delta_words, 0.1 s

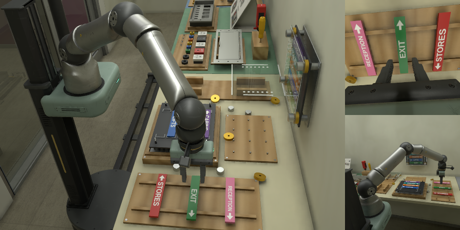R 9 706 666, 0 100 0, -99 0 14, 40. Base. Camera 786, -4 59 81, 100 7 0

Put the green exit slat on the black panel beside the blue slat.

R right 1 down 7 away 1 B500500500
